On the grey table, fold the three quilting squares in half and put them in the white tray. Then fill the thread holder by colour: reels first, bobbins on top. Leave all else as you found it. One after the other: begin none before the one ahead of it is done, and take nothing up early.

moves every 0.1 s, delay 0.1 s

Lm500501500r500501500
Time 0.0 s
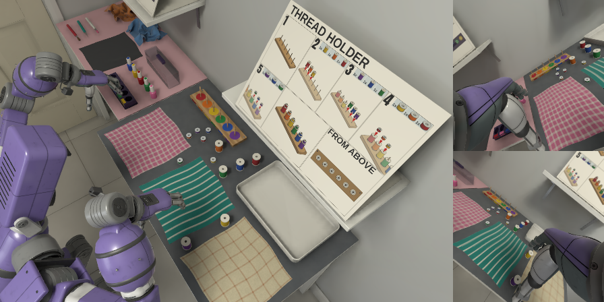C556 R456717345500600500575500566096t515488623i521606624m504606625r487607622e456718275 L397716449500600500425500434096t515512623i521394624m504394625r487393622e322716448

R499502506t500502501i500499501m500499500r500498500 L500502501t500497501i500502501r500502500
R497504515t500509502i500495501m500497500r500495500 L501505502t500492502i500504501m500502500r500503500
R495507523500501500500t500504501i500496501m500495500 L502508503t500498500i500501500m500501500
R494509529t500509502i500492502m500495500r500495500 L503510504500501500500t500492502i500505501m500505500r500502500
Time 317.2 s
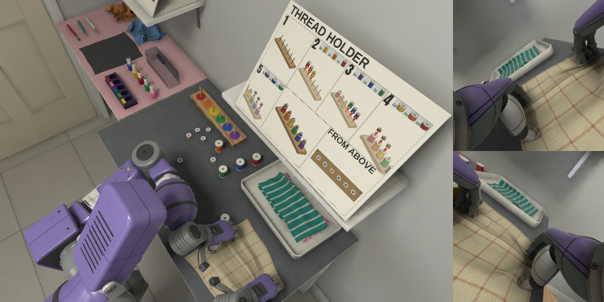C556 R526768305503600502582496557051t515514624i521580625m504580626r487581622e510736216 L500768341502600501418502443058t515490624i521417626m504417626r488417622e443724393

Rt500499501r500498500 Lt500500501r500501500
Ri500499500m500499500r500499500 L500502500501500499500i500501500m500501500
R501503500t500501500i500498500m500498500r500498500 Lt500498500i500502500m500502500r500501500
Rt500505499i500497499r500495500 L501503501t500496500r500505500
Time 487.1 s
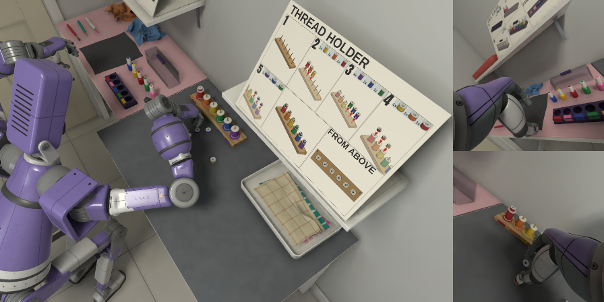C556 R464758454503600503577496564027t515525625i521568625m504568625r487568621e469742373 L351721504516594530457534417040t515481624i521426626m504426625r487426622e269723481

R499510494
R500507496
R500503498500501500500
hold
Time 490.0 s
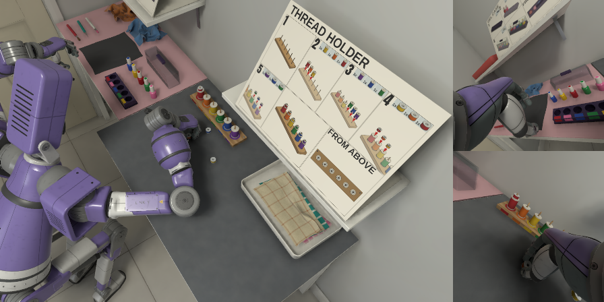C556 R463768451503600502578496563012t515533624i522560625m504560625r487555622e469746368 L351721504516594530457534417040t515481624i521426626m504426625r487426622e269723481

hold
hold
R501499500
R501498500
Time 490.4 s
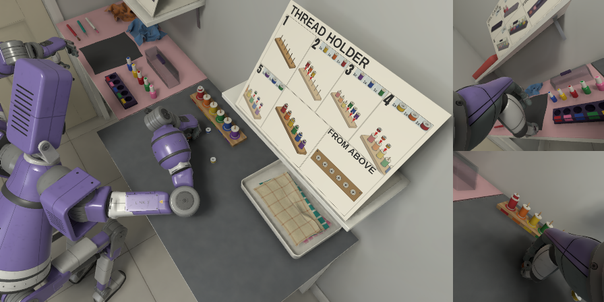C556 R463768451503600502578496563012t515533625i521560625m504560625r487555622e469746368 L351721504516594530457534417040t515481624i521426626m504426625r487426622e269723481

R500495500
R499493500
R500490501
R501487502
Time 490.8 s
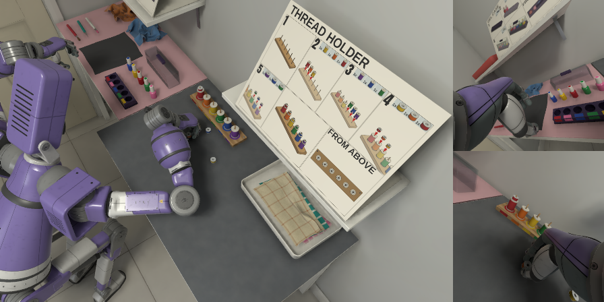C556 R463765451503600502578496563012t515533625i521560625m504560625r487555622e469746368 L351721504516594530457534417040t515481624i521426626m504426625r487426622e269723481

R501483504
R501481506
R502480507
R503481508
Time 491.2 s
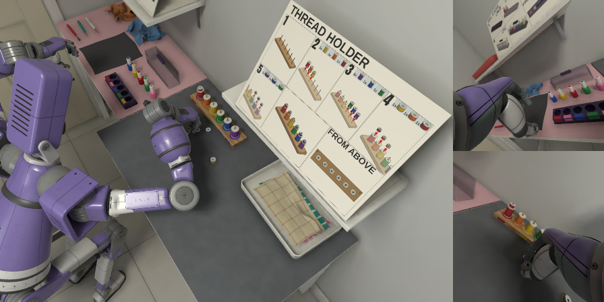C556 R464758453503600502578496563012t515533625i521560625m504560625r487555622e469743371 L351721504516594530457534417040t515481624i521426626m504426625r487426622e269723481

R505482513500499500500
R508483519
R512483527500498500500
R514484532500497499500
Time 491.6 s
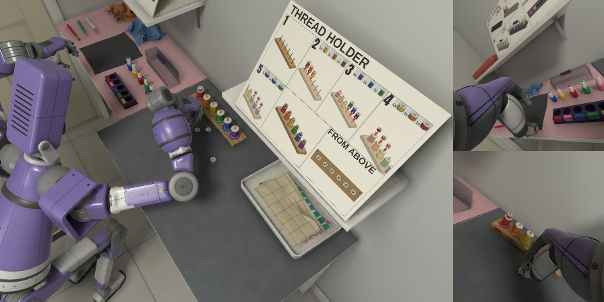C556 R467750459502600502577497564012t515533625i521560625m504560625r487555622e468740378 L351721504516594531457534417040t515481624i521426626m504426625r487426622e269723481

R515487533500497499500
R514491532501497500500
R513495530501498500500
R512499528500498499500
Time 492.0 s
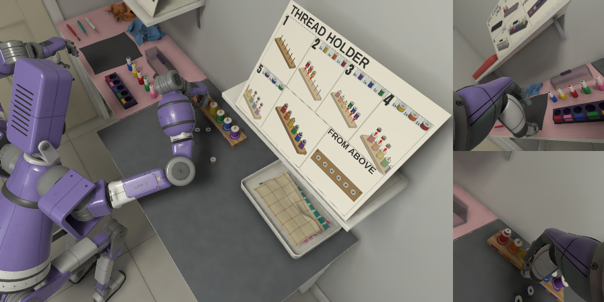C556 R473745473502600502574497567012t515533625i521560625m504560625r487555622e465736390 L351721504516594531457534417040t515481624i521426626m504426625r487426622e269723481

R510500527500498499500
R509500525501498499500
R508500523
R508500519501499500500
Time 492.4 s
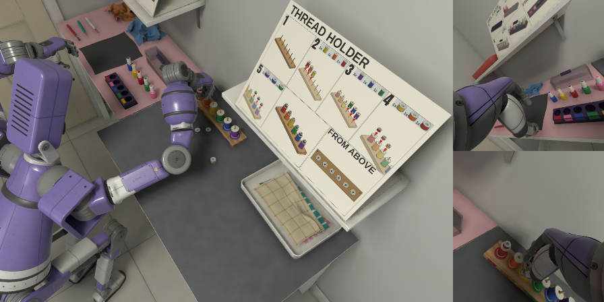C556 R477745484503600502572497569012t515533625i521560625m504560625r487555622e461733399 L351721504516594531457534417040t515481624i521426626m504426625r487426622e269723481

R506501515
R505502511
R504503508
R503503506
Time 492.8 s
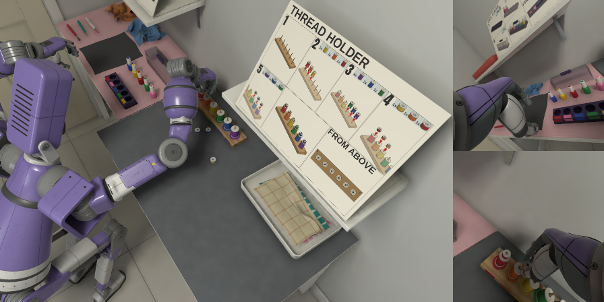C556 R479746490502600502572497569012t515533625i521560625m504560625r487555622e458732404 L351721504516594530457534417040t515481624i521426626m504426625r487426622e269723481

hold
hold
hold
R500501500
R500502501
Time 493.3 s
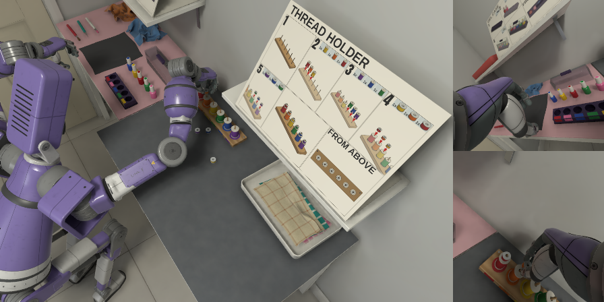C556 R480746491503600503572496569012t515533625i521560625m504560625r487555622e457732405 L351721504516594530457534417040t515481624i521426626m504426625r487426622e269723481

R500502502
R500502501
R500502501
R500503500
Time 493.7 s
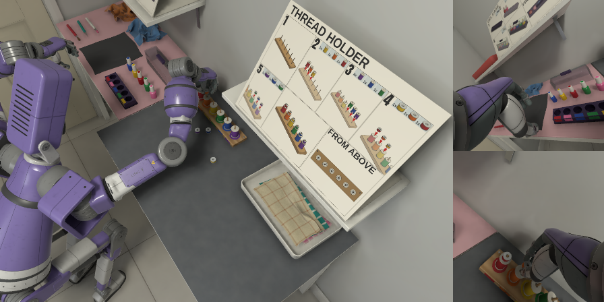C556 R480747492502600503572496569012t515533625i521560625m504560625r487555622e457732405 L351721504516594530457534417040t515481624i521426626m504426625r487426622e269723481

R500503500
R500503500
R500503500t500512497m501495498
R500504500
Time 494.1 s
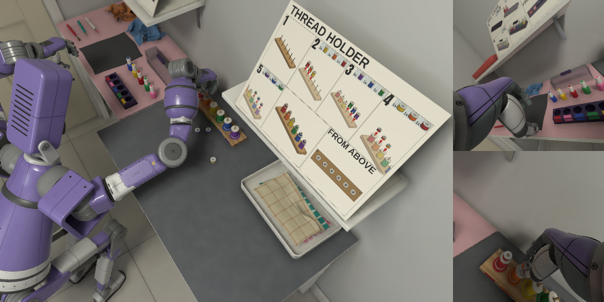C556 R480748492502600503572496569012t515533625i521560625m504560625r487555622e457733405 L351721504516594530457534417040t515481624i521426626m504426625r487426622e269723481

R500504500
R500504500
R500504501
R500503501
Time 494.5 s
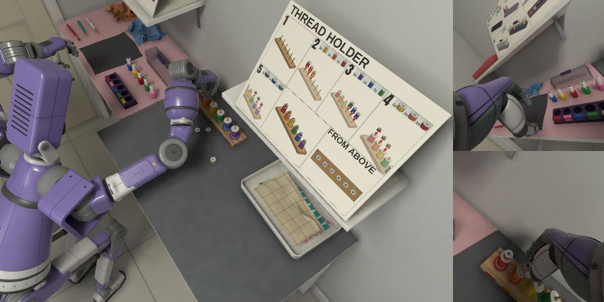C556 R480749492502600503572496569012t514532625i521559625m504560625r487555622e457734405 L351721504516594530457534417040t515481624i521426626m504426625r487426622e269723481

hold
hold
R500503501
R500504501t502513496
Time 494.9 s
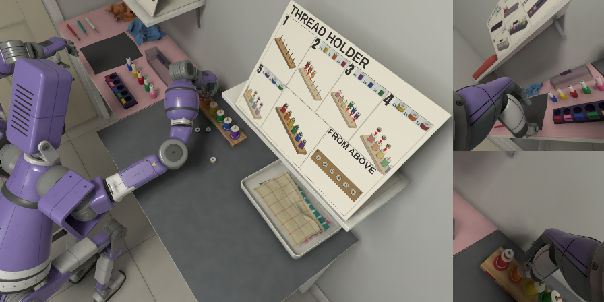C556 R480750492502600503572496569012t514532625i521559625m504560625r487555622e457734405 L351721504516594530457534417040t515481624i521426626m504426625r487426622e269723481

R500505501
R500505501
R500505501
hold
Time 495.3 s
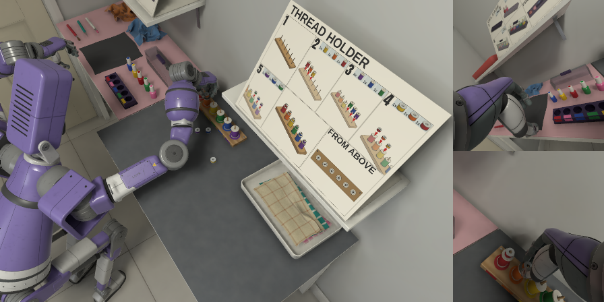C556 R480752492502600503572496569012t514532625i521558625m504560625r487555622e458735404 L351721504516594530457534417040t515481624i521426626m504426625r487426622e269723481

hold
R500501501t503513496i500495498
hold
hold
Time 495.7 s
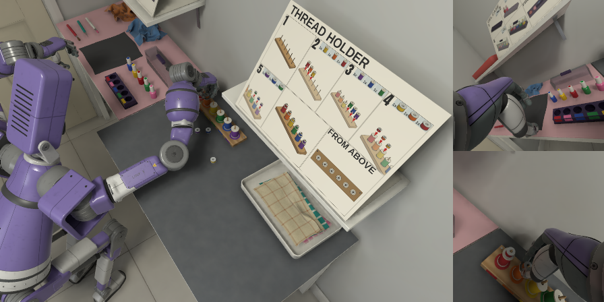C556 R480753492502600503572496569012t514532625i521558625m504560625r487555622e458735404 L351721504516594530457534417040t515481624i521426626m504426625r487426622e269723481

hold
hold
Rt501507498i500497499m500498499
Rt499500500i500499500m500499500
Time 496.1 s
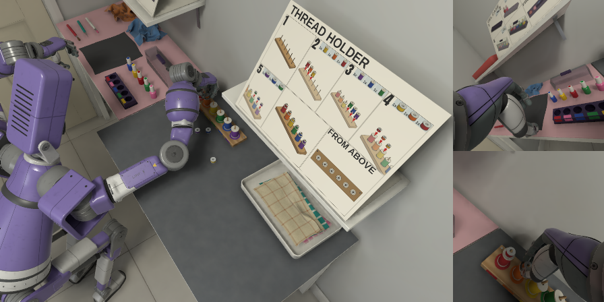C556 R480753492502600503572496569012t515532625i521558625m504560625r487555622e458735404 L351721504516594530457534417040t515481624i521426626m504426625r487426622e269723481

Rt500499500i500501500m500501500r500501500
Rt500499500i500502500m500502500r500502500
Rt500499500i500503500m500503500r500503500
Rt500498500i500503500m500503500r500504500
